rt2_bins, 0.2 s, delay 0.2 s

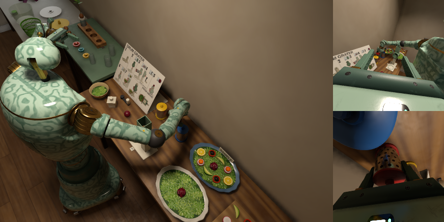R 537 -407 65, 17 24 -96, -82 57 0, 68. L 348 206 448, 17 -99 -2, -99 -17 0, 78. Base. Camera -212 -823 1275, 50 33 -80, 60 -80 5

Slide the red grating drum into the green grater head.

0 127 126 140 128 128 128 127 132 126 128 129 113 126 24 128 128 128
